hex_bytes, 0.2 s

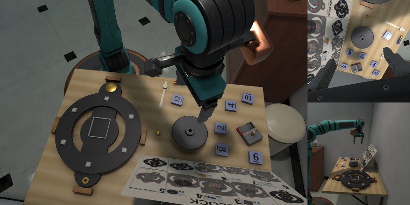R 72 430 241, 0 100 0, -38 0 92, 96. Base. Camera 741, -2 88 47, 100 3 0

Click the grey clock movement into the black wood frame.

66F7D594981972D9E94F2800800800
